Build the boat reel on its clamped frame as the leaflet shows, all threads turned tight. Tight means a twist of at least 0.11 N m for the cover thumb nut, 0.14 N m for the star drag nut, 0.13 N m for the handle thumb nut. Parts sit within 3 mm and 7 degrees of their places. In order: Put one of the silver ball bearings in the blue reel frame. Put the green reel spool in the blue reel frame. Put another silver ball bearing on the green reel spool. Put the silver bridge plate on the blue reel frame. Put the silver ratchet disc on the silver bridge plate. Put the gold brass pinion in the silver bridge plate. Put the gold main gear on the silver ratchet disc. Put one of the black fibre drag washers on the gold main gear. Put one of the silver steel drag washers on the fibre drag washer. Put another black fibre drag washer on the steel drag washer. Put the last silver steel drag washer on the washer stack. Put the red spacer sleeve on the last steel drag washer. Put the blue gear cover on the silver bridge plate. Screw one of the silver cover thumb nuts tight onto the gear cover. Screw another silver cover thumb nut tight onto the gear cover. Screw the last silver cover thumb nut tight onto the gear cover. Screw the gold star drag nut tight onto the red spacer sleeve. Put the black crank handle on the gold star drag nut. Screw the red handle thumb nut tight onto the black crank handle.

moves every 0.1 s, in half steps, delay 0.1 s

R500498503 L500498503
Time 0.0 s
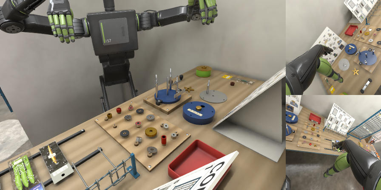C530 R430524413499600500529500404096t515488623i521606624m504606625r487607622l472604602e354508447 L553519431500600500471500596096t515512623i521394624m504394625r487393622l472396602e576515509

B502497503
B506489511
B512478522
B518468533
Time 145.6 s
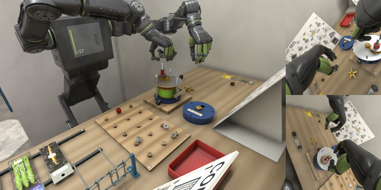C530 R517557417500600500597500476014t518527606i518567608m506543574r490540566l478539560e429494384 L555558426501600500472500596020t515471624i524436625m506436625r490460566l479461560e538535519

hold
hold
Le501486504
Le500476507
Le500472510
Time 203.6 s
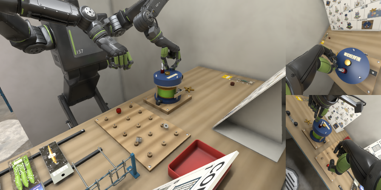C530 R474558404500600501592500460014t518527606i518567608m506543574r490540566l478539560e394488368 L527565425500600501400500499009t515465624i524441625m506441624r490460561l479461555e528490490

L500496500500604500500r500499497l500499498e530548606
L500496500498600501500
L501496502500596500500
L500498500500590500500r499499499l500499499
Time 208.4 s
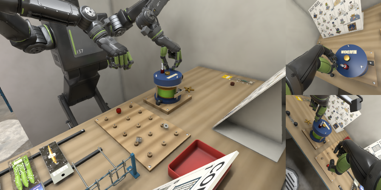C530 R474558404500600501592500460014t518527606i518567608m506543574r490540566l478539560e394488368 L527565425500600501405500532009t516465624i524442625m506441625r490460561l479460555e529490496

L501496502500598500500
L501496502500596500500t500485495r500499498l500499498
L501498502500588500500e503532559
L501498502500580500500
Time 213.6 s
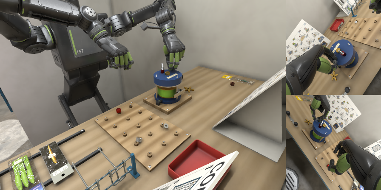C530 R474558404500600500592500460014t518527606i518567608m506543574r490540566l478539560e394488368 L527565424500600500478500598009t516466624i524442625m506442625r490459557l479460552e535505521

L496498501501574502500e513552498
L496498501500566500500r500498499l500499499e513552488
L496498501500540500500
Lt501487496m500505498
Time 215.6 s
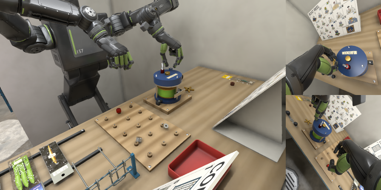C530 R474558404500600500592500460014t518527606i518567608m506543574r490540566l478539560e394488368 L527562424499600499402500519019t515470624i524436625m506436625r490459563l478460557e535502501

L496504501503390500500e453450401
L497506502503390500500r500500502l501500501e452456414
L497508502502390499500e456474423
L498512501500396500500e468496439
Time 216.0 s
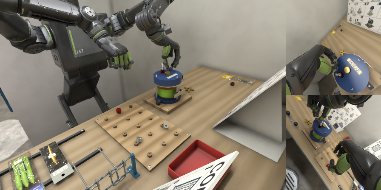C530 R474558404500600500592500460014t518527606i518567608m506543574r490540566l478539560e394488368 L527563424500600500420500440019t515470624i524436625m506436625r490459566l479460559e527494480

L500506500500430500500l500501501e484506465
L498502501500472500500
hold
hold
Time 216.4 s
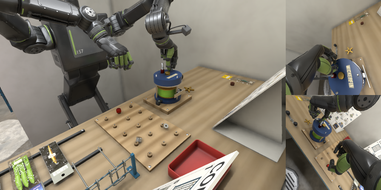C530 R474558404500600501592500460014t518527606i518567608m506543574r490540566l478539560e394488368 L527565424500600500452500412019t515470624i524436625m506436625r490459566l479461560e522494472

L500498503500506500500t500498500i500503500m500503500
L498498501500514500500t500497500i500505500m500504500
L498496501500524500500i500505500m500504500
L498496501500536500500t500497500i500504500m500504500
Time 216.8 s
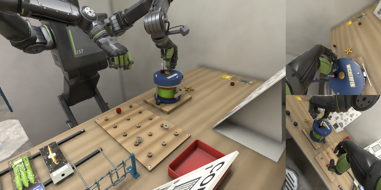C530 R474558404500600501592500460014t518527606i518567608m506543574r490540566l478539560e394488368 L527565424500600500446500416014t515468624i524439626m506439625r490459566l479461560e523494472

L498498501500564500500i500500499
L498498501500590500500t500499500i499502499m500501500
L498496501500602500500t500493498i499505498m500503498r500500498l500500498e517484561
L500496500500604500500t501487496i498509498m500506497r500500497l501500497
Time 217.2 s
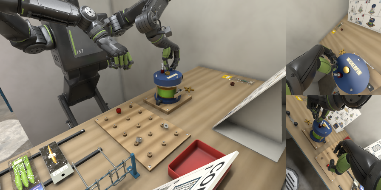C530 R474558404500600501592500460014t518527606i518567608m506543574r490540566l478539560e394488368 L527565425500600500410500456012t515467624i524440625m506441625r490459566l479461560e525492479

L497496500500602500500t501486495i499509497
L497496500500604500500t501486495m499507497r500500497l501499497e527514594
L498496501500604500500i499508497r500500497
L498496501500602500500l500500498
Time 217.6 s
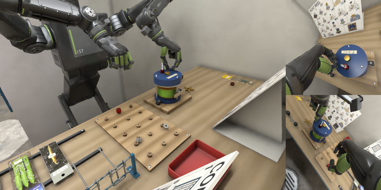C530 R474558404500600501592500460014t518527606i518567608m506543574r490540566l478539560e394488368 L527565425500600500405500532009t515466624i524442625m506442625r490460563l479461556e530492497

L498496501502598499500i498507498r500500497l500500498e514538594
L500498503503596500500
L500498503501588502500r500500497l500499498
L498498501498578501500
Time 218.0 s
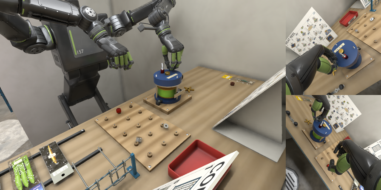C530 R474558404500600501592500460014t518527606i518567608m506543574r490540566l478539560e394488368 L527565425500600501452499588008t516465623i524442625m505442625r491460559l479460554e534500517

L498498501500574500500t499487496i498509497r499499498l500499498
L498498501501574502500e511544509
L498500501501574502500e516562495
L498500501501564502500r500499499l500499499e515556489
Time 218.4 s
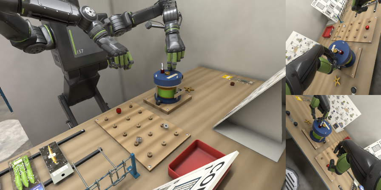C530 R474558404500600500592500460014t518527606i518567608m506543574r490540566l478539560e394488368 L527565424500600500506500600009t516466624i524442625m505442625r490459557l479459551e535508523

L497498502501538502500
hold
Lt499486495r500499499
Lt498490497i499507498m501504498
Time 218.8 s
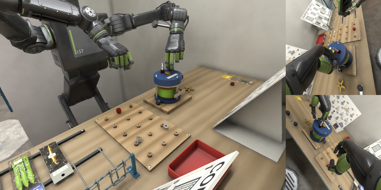C530 R474558404500600501592500460014t518527606i518567608m506543574r490540566l478539560e394488368 L527565424500600499529501596008t516465624i524442625m505442625r490458556l478458551e537516522

L497500502500498500500t499494498i499504499m500503499
L497500502500492500500t500499500i500501500m500501500
L497498502502476499500t501501500i500498500m499499500r500501501
L498494501502450499500t501504500i500497500m500497500
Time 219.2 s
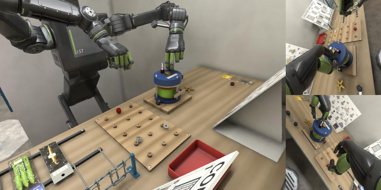C530 R474558404500600500592500460014t518527606i518567608m506543574r490540566l478539560e394488368 L527565425500600499524501597010t515466624i524441626m506441625r490458556l478458551e537516522

L498488501500430500500i499497500
L497484500499420498500t500502500
L496486498499416498500i500499499
L495488496497414500500i500500499
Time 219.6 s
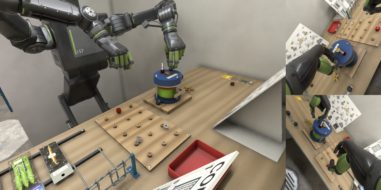C530 R474558405500600500592500460014t518527606i518567608m506543574r490540566l478539560e394488368 L527563425500600501473500596017t516469624i524437626m506438625r490459557l478458551e536512523

L495492496498408501500i500498500m500498500r500501503l500502504
L496494498500400500500t499501500r500501506l500501503e497462418
L496496498499394498500m501498500l501502505
L496496498499392498500e486464392
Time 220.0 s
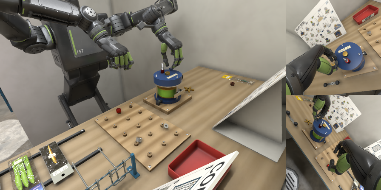C530 R474559404500600500592500460014t518527606i518567608m506543574r490540566l478539560e394488368 L527562425499600500417500556019t516470624i524436626m506437625r490460561l478460554e536506511

L496498498500390500500r500500502l500500502
L496500501503392500500r500500502l500500502e468466395
L496506501503392500500r500500502e454452402
L496506501502392499500r500500502l500500502e452458414
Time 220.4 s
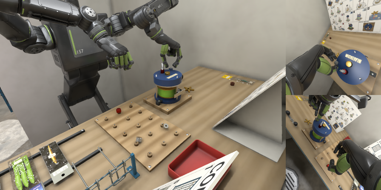C530 R474559404500600501592500460014t518527606i518567608m506543574r490540566l478539560e394488368 L527562424500600500403500478019t515470624i524436626m507436625r490460564l478461557e532499489

L497508502500390500500l500500502e456474423
L498510501500394500500e467492437
L498506501500428500500e479500461
L498502501500472500500
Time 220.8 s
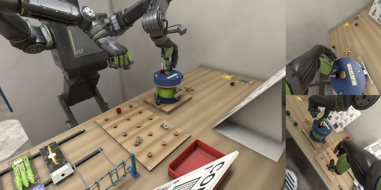C530 R474558404500600500592500460014t518527606i518567608m506543574r490540566l478539560e394488368 L527564424500600500447500415019t515470624i524436626m507436625r490460566l478461559e523493473

hold
hold
L498498501500508500500t500498501i500504500m500503500
L497500500500514500500t500497501i500506500m500505500
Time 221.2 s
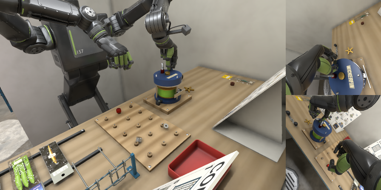C530 R474558404500600500592500460014t518527606i518567608m506543574r490540566l478539560e394488368 L527565424500600500452500412019t515470624i524436626m507436625r490460566l478461559e522493472

L497498500500524500500t500496500i500506500m500505500
L498498501500538500500i500502500m500502500
L498498501500564500500t500496499i499503499m500501499
L498496501500590500500t501490497i499506498m499504498r500500498l501500498e511482546
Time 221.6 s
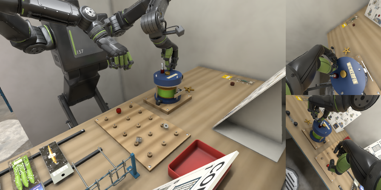C530 R474558404500600501592500460014t518527606i518567608m506543574r490540566l478539560e394488368 L527565424500600500432500427012t515467624i524440626m507440626r490460566l478461559e522492474

L498496501500602500500t501485495i498509497m499506497r500500497
L498496501500602500500l501500497
L498496501500602500500t500485495i499509497m500507497r500500497e527502584
L498496501500604500500t499488496i499508497m500506498r500500497l500500498
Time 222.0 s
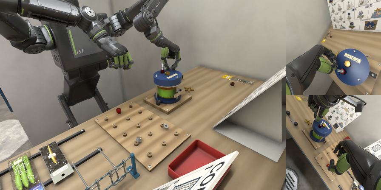C530 R474558404500600501592500460014t518527606i518567608m506543574r490540566l478539560e394488368 L527565424500600500400500493009t516465624i523441626m505441625r490460563l479461557e526490486

L498496501500604500500r500500497l500500498
L498496501501602502500r500500497l500499498e529552605
L498496501502600499500l500499498
L498498501500596500500t499487496r500499497l500499498
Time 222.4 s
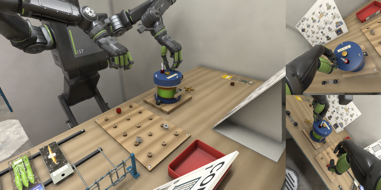C530 R474559405500600501592500460014t518527606i518567608m506543574r490540566l478539560e394488368 L527565425499600501424499565009t516465624i524441625m505442625r490460559l479460554e533496508

L498498501500590500500t498489496m501503498l500499498
L497498500500580500500t497490497i499507498m501502499l500499498
L496498501500576500500r499499499
L494498499500576500500t496489496i499508497e508538511
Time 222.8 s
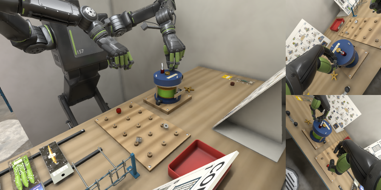C530 R474558404500600500592500460014t518527606i518567608m506543574r490540566l478539560e394488368 L527565425500600500478500598009t517465624i524440626m506443624r491459557l478459552e534505522

L493498500500574500500t496488496i498510497r499499499e513552498
L493498500501566502500t496485495i498511496m500502499r500498499e513550488
L493500500501540502500t498487496i498509497m500502499
L491498501t498486495i498511496
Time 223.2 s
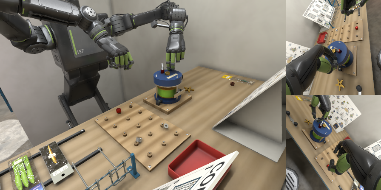C530 R474559404500600500592500460014t518527606i518567608m506543574r490540566l478539560e394488368 L528565424500600500527500596008t516465624i524440626m506444624r490457556l478458551e537514522

Lt498485494
hold
L491498501502498499500t498490497i498507498
L491498501502492499500t499498500i500502500m500501500
L491498501502478499500t500502500i500498500m500498500
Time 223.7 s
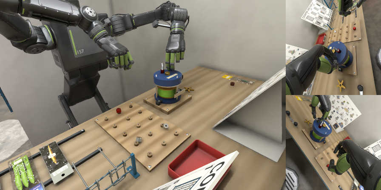C530 R474558404500600500592500460014t518527606i518567608m506543574r490540566l478539560e393488368 L528565424500600499528501596008t516465624i524440626m505444624r490457556l478458551e537515522

L491494501503452500500t500503500i500497500m500496500
L494488502500428500500t500504500i500496500m500495500
L494488502500418500500
L496494501500416500500t500501500m500498500e502488479
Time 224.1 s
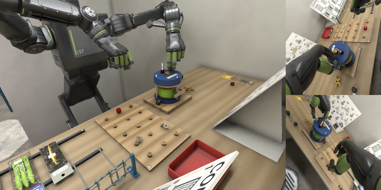C530 R474558404500600500592500460014t518527606i518567608m506543574r490540566l478539560e393488368 L527564425500600500496500600015t516468624i524437626m505440624r490457556l478458551e536513524

L499498498500414497500t500501500m500497501r500501502l501502503e509504459
L499504498500408497500t499501500i499500499m501497501r500502506l501502506
L498508497499402498500r500502504
L496506498499432498500r500502506l500500502
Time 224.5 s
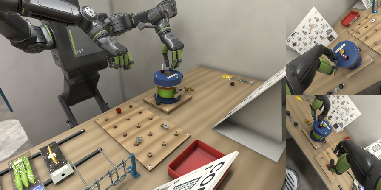C530 R474558404500600500592500460014t518527606i518567608m506543574r490540566l478539560e394488368 L527564425499600500436499576019t516470624i524436626m506437625r490458558l479460554e537512516

L496500501500470497500r500501505l500500502
hold
hold
Lt500497500i500503500m500503500r500500501l500500502
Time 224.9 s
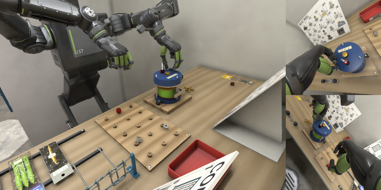C530 R474558404500600501592500460014t518527606i518567608m506543574r490540566l478539560e394488368 L527565425500600500415500553020t515471624i523436625m506436625r490460565l479461558e537510508

L499498498t500495500i500504500m500505500
L499498498i500504500m500505500
Lt500496500i500504500m500504500
Lt500499500i500502500m500501500
